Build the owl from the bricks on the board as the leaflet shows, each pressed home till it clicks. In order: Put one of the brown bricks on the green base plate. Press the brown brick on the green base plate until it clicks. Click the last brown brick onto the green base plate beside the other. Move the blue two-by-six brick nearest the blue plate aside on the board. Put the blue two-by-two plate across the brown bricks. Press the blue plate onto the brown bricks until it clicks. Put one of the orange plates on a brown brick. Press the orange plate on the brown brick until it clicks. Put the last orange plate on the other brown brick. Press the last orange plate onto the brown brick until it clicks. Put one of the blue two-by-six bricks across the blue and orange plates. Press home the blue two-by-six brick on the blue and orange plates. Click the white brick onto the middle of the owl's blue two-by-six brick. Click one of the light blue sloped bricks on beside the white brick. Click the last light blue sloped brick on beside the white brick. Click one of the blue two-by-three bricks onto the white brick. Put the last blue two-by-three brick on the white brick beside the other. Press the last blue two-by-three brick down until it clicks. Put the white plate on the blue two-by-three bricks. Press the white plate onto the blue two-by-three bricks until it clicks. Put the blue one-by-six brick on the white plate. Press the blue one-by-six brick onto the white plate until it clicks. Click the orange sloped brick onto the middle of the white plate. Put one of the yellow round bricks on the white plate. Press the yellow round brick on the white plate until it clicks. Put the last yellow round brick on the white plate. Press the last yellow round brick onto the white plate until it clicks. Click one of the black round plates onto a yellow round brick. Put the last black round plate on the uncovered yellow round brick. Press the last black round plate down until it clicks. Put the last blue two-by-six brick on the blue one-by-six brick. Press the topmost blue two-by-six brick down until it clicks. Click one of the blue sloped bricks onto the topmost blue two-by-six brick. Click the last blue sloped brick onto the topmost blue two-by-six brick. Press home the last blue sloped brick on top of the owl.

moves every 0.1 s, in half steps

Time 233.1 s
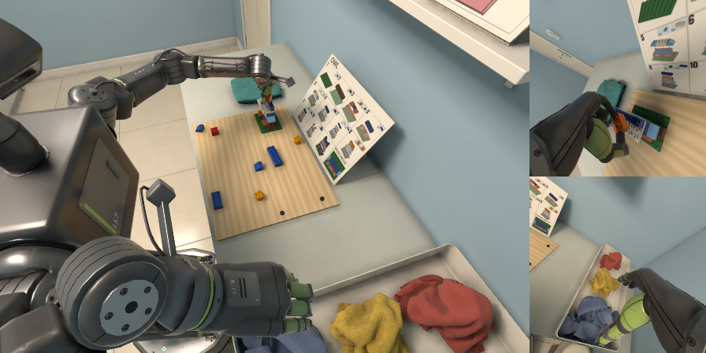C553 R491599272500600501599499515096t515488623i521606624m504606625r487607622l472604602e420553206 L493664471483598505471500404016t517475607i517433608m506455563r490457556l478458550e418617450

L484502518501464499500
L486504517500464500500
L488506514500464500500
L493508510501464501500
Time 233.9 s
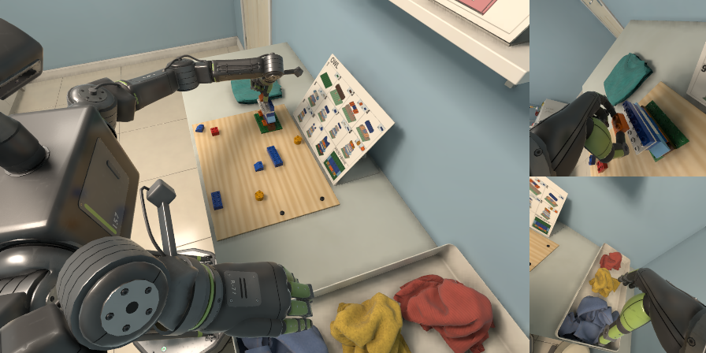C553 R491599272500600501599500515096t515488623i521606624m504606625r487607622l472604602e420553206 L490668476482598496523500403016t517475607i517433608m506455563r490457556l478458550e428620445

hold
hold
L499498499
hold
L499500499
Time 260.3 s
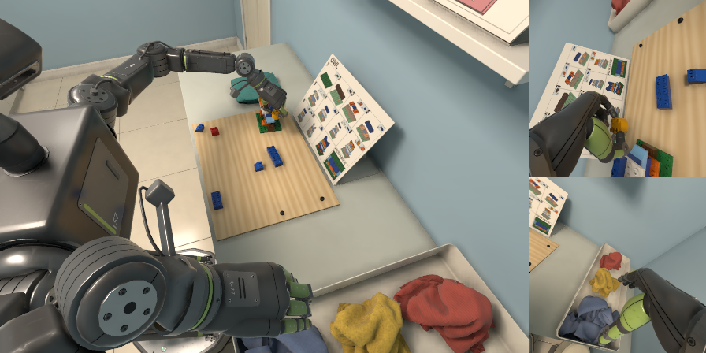C553 R491599272500600501599500515096t515488623i521606624m504606625r487607622l472604602e420553206 L501669454514597520419500559015t517475607i517433608m506455563r490458557l478458551e404612455

L438468565499528501500t500491496i502511495r499499499
L453480564499528499500
L469494552500526500500t501493497i502510496
L482506536500520500500t500496498i501507497l500500499
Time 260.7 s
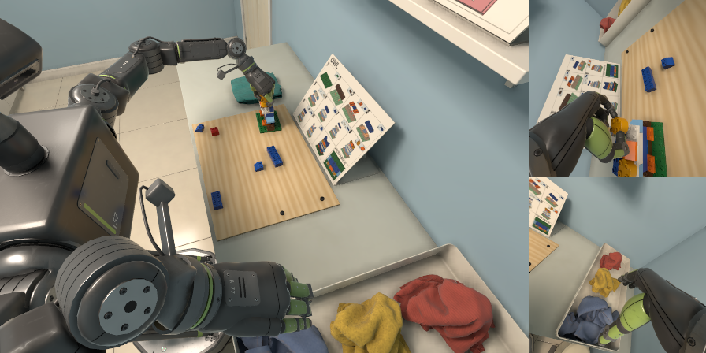C553 R491599272500600501599499515096t515488623i521606624m504606625r487607622l472604602e420553206 L492666467518597516432500573015t518475607i517433608m506455563r489457556l478458551e399610456

L493510518499512501500t500497499i501506498
hold
L499498499501500501500l501500501
hold
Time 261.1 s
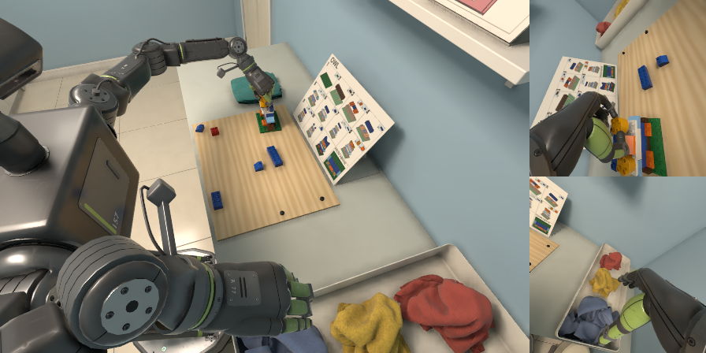C553 R491599272500600501599500515096t515488623i521606624m504606625r487607622l472604602e420553206 L492667468518597515435500576016t518475607i517433608m506455563r489457556l478458551e401611455

hold
L501504499503500497500
L501512499504502496500
L500518497
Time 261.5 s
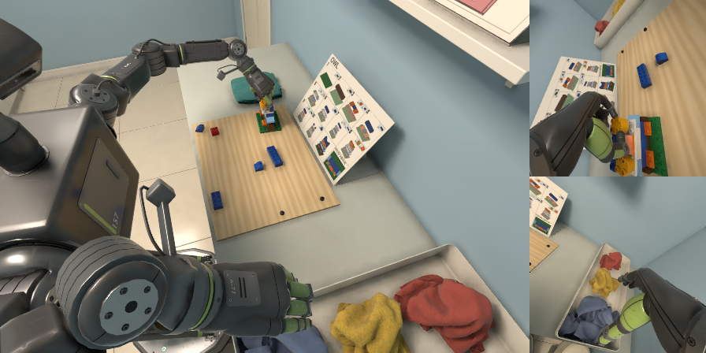C553 R491599272500600501599499515096t515488623i521606624m504606625r487607622l472604602e420553206 L492669468519597517435499576016t518475607i517433608m506455563r489457556l478458551e401612455

L500518497503502497500
L500514497
L499508499
L499502499
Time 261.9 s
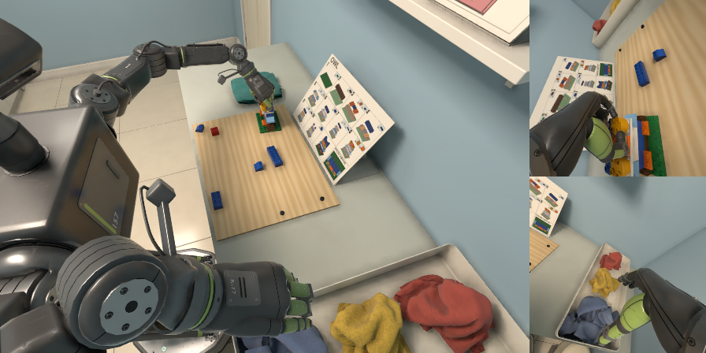C553 R491599272500600501599500515096t515488623i521606624m504606625r487607622l472604602e420553206 L492673468520596518436499577016t518475607i517433608m506455563r489457556l478458551e401613455

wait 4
L499496496
hold
hold
hold
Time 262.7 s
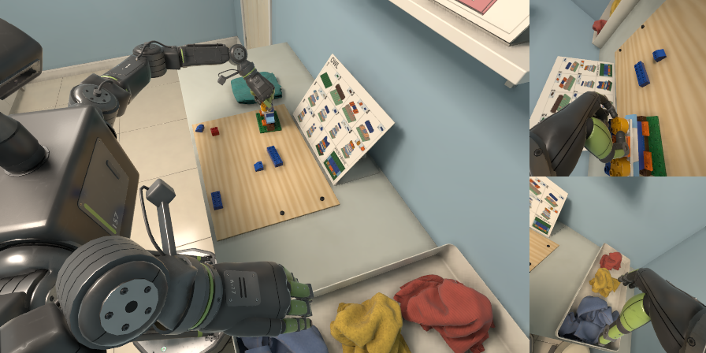C553 R491599272500600501599500515096t515488623i521606624m504606625r487607622l472604602e420553206 L492673468520596518436499577016t518475607i517433608m506455563r489457556l478458551e401613455

L500498500499498501500
L503500503
L501500501499500501500
hold
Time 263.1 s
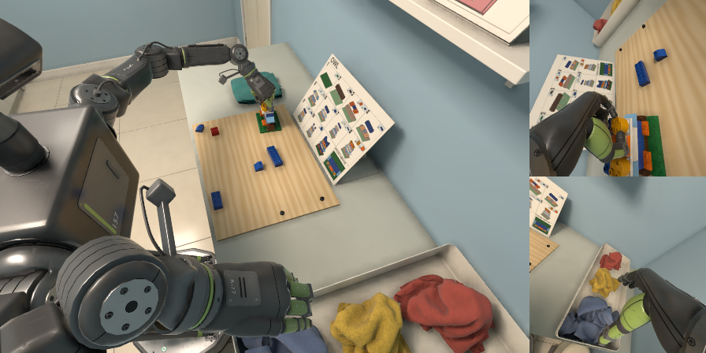C553 R491599272500600501599500515096t515488623i521606624m504606625r487607622l472604602e420553206 L493673468519597517435499576016t518475607i517433608m506455563r489457556l478458551e402613455

L499500499
L499502499
L499502499
L499502499
hold
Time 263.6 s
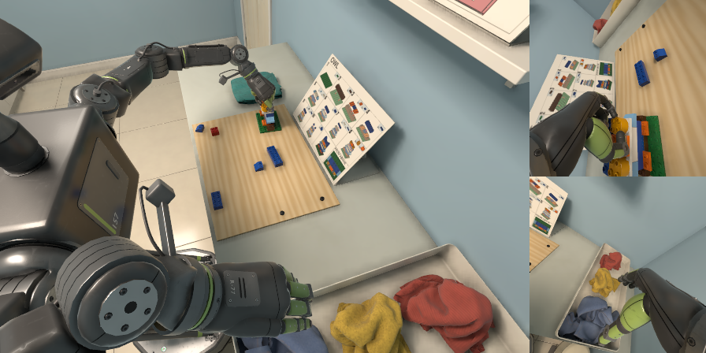C553 R491599272500600501599499515096t515488623i521606624m504606625r487607622l472604602e420553206 L493674468519597517435500576016t518475607i517433608m506455563r489457556l478458551e403614455

Lt499496498m500500501
Lt499495498i501507497
Lt499494498i501508497m500499500
Lt500495498i501507497m500500499
Lt500498499i501502499
Lt500501500i500499500m500501500
Lt500504501i500497500
Lt499506500i499495500
L499498499
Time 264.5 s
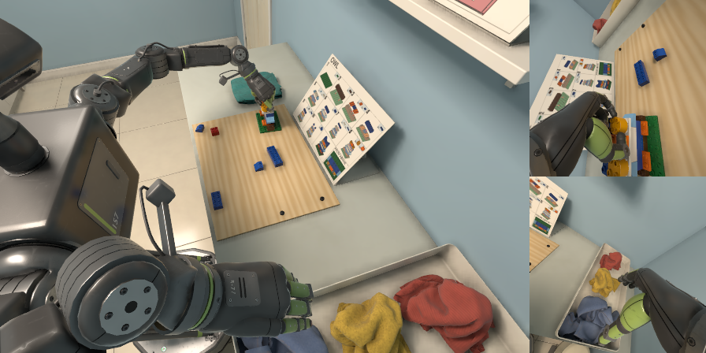C553 R491599272500600501599500515096t515488623i521606624m504606625r487607622l472604602e420553206 L493674468519597517435499576021t517479607i517430608m506456563r489457556l478458551e403614455

Lt500501500i500497500m500500504r500502503l500501502
Lt500499500i500499500m500500506r501503504l501503503
L499494499m500500506r500502506l501502505
L499488499m500500506l500501503
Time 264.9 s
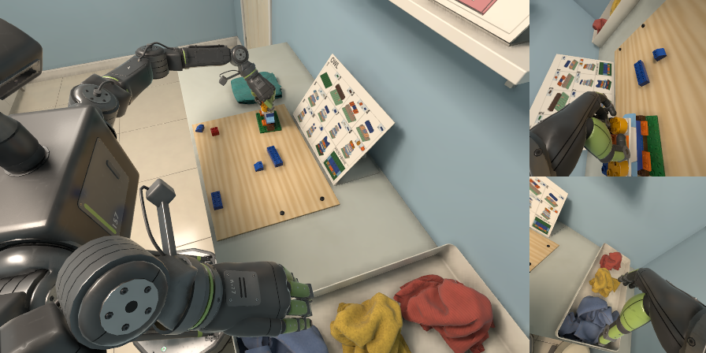C553 R491599272500600501599500515096t515488623i521606624m504606625r487607622l472604602e420553206 L493674468519597517435499576023t517480607i517427608m506456569r490460561l479461555e403614455

L499482499m500500505r500500504l500500502
L497478497l500500502
L497480497m500500502r500500502
L499486499r500500502l501500502
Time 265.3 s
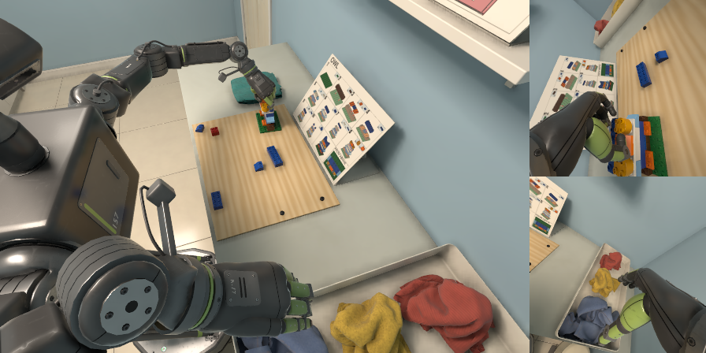C553 R491599272500600501599500515096t515488623i521606624m504606625r487607622l472604602e420553206 L493670468519597517435499576022t517479607i517427608m506456574r490460565l478461558e402613455

hold
Ll500500501
Ll500500501
Lt499504500i499495499
Lt498511509i498486513
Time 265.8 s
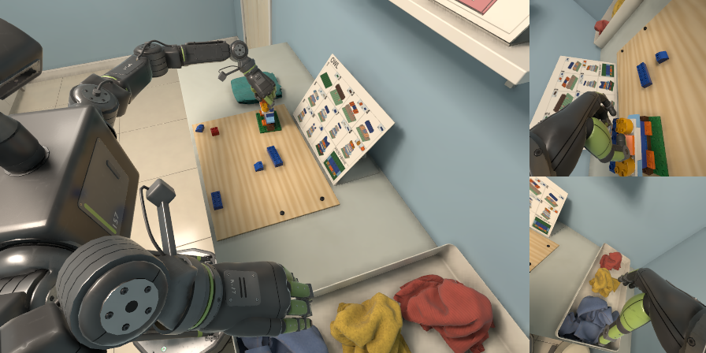C553 R491599272500600501599500515096t515488623i521606624m504606625r487607622l472604602e420553206 L493670469519597517435499576024t517480607i516426608m506456574r490460566l478461559e402612455

Lt499515516i499486517
Lt499512515
Lt500507508i500497505
Lt502503502i500497501
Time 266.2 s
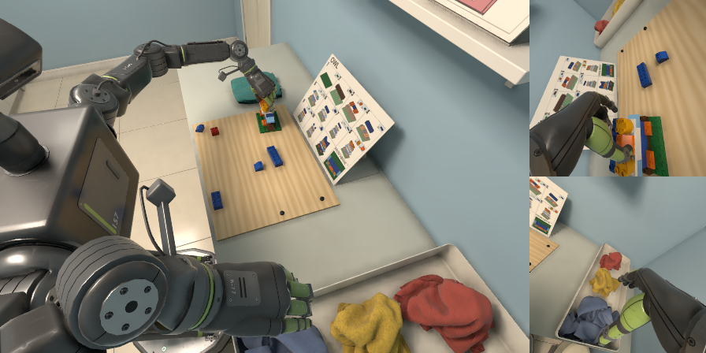C553 R491599272500600501599500515096t515488623i521606624m504606625r487607622l472604602e420553206 L493670468519597517435499576047t515496624i515411625m506456574r490460566l479461559e402612455

Lt500502501
Li500499500
L499496499
L499486499
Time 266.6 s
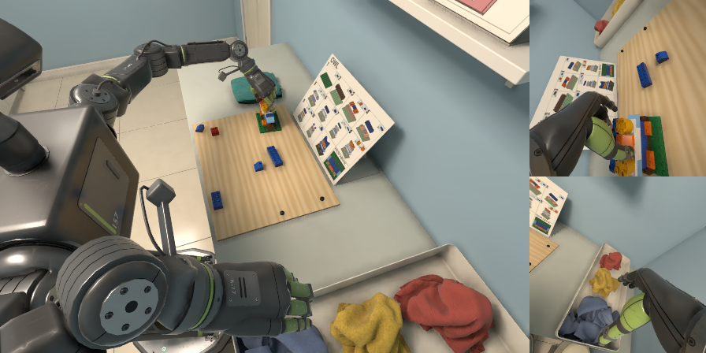C553 R491599272500600501599500515096t515488623i521606624m504606625r487607622l472604602e420553206 L493670468519597517435499576050t515498625i515409625m506456574r490460566l479461559e402612455

L497474497
L499468496499500501500
L503470494496500501500e507486502
L509478489489500503500e521496499
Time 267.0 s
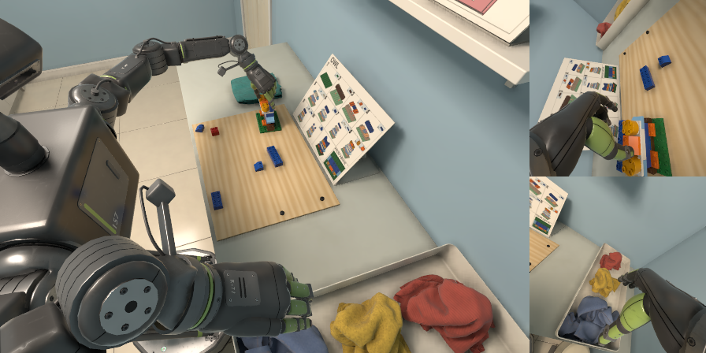C553 R491599272500600501599500515096t515488623i521606624m504606625r487607622l472604602e420553206 L493665468519597515435500576050t515498625i515409625m506456574r490460566l479461559e402610455

L514486483482500504500
L516494479479502507500
L517494481479502507500
L522498476474502508500
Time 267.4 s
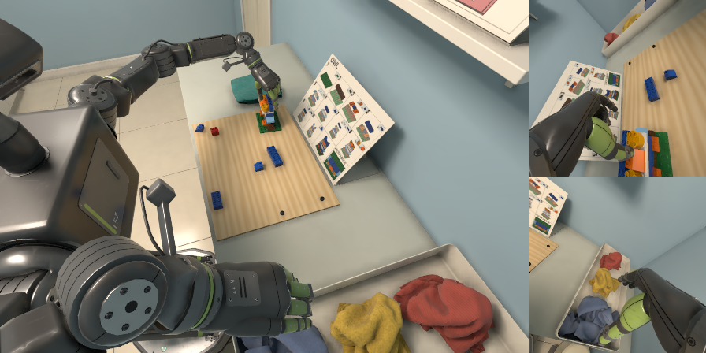C553 R491599272500600501599499515096t515488623i521606624m504606625r487607622l472604602e420553206 L497663464515599500436509576050t515498625i515409625m506456574r490460566l479461559e410613453

L523500475473500507500
L514498483482500504500
hold
L497496497
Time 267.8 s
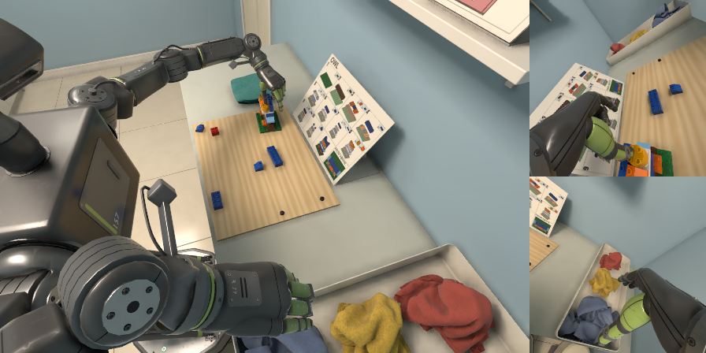C553 R491599272500600501599500515096t515488623i521606624m504606625r487607622l472604602e420553206 L500663460511598486436518574050t515498625i515409625m506456574r490460566l479461560e418615451

hold
hold
hold
hold
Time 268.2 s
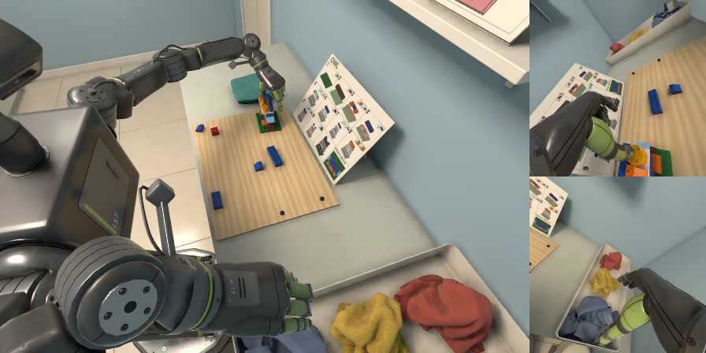C553 R491599272500600501599499515096t515488623i521606624m504606625r487607622l472604602e420553206 L500663460511598487436517575050t515498625i515409625m506456574r490460566l479461560e417615451

L499508499
L497516497
L497520497
L497522497
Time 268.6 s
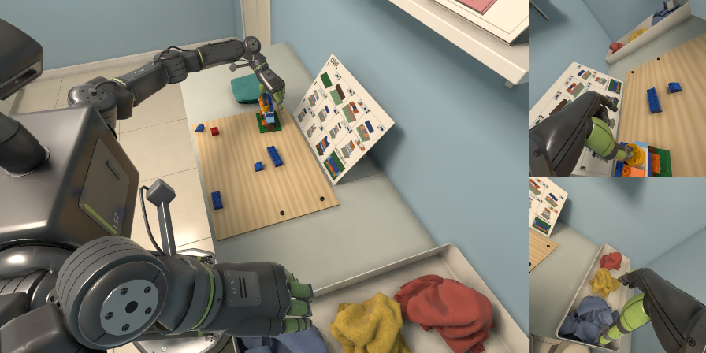C553 R491599272500600501599499515096t515488623i521606624m504606625r487607622l472604602e420553206 L500666460511598487436518574050t516498625i515409625m506456574r490460566l479461560e418616450

L497526497
L499526499
L497534500
L499538501t501499500
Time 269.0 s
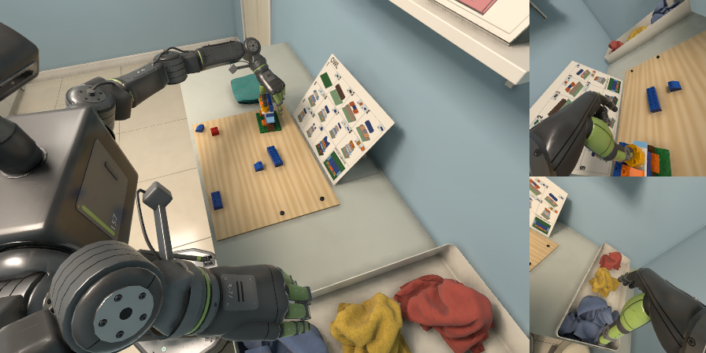C553 R490599271501600501599499515096t515488623i521606624m504606625r487607622l472604602e420553206 L500667459511599488435516575051t514499624i515409625m506456574r490460566l479461560e418617450

L497540500
L497536500t501498500
L497522503
L499508501
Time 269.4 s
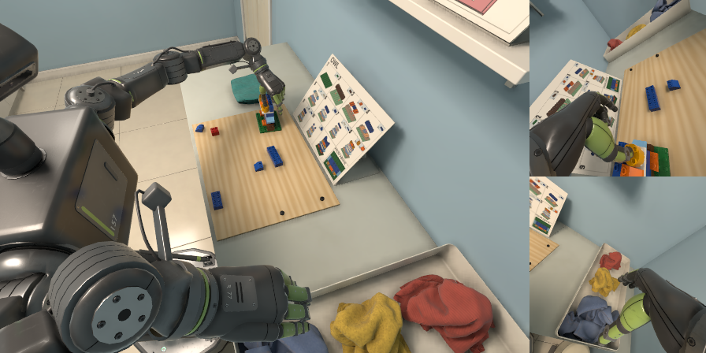C553 R490599271501600501599499515096t515488623i521606624m504606625r487607622l472604602e420553206 L500667460510599490435514575050t514498624i515409625m506456574r490460566l479461560e418617450

L500500500
L499494499t501499501
L497486497
L497478497
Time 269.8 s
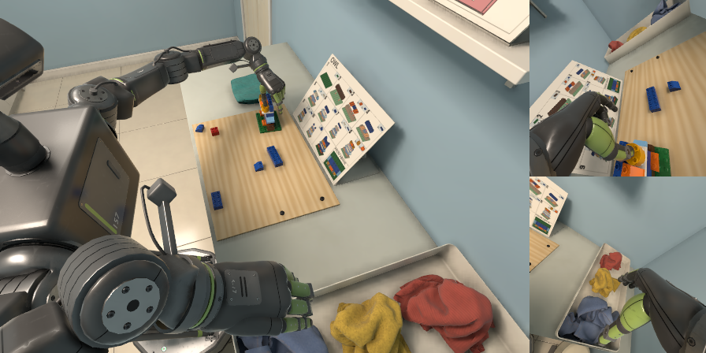C553 R491599272500600501599500515096t515488623i521606624m504606625r487607622l472604602e420553206 L500666460510599487435516575049t516497625i515409625m506456574r490460566l479461560e418616450

L497482497t499500500
Lt499501500
hold
hold
L499496499
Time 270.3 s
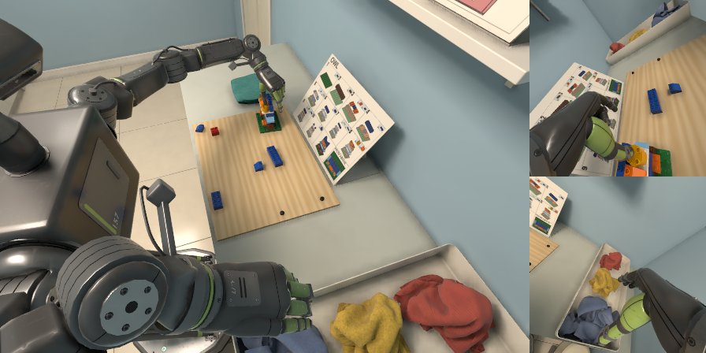C553 R491599272500600501599500515096t515488623i521606624m504606625r487607622l472604602e420553206 L500664460511598487436517575050t515498625i515409625m506456574r490460566l479461560e417616451

L499494496t500499499i500504496
L499488487t501493494i501512483
L499484473t500489486i501512483e483488508
L501488449501498501500t500489484i501509488
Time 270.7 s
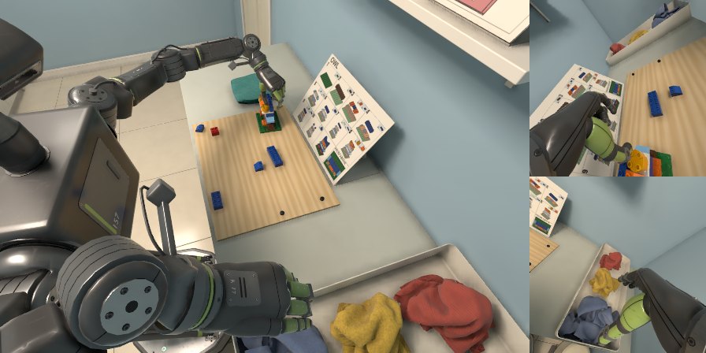C553 R491599272500600501599500515096t515488623i521606624m504606625r487607622l472604602e420553206 L500663458511598487436517574039t516492621i516420615m506456574r490460566l479461560e415615452

L502498424503496503500t500490488i501510497
L505504404503496503500t501489494i500505499
L504510394504496501500t501491498i500505500
L505514390504494501500t501497499i501504500
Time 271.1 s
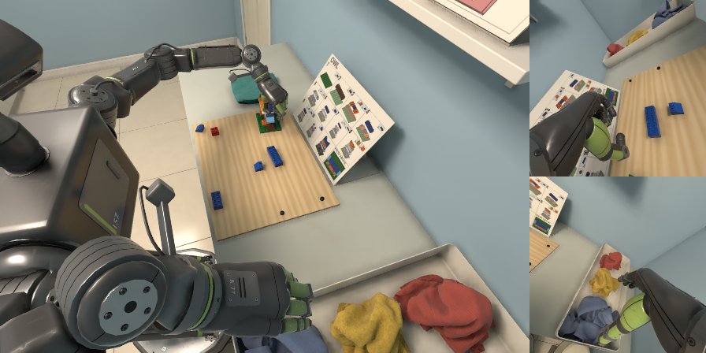C553 R491599272500600501599500515096t515488623i521606624m504606625r487607622l472604602e420553206 L501664438509599490433514573019t516477607i517429608m506456574r490460566l479461560e410614453

L504516391503494503500
L504516391503494503500t500501500e513502496
L504518391503494503500t500497500i500501500e521504493
L505520393503494503500e531508489
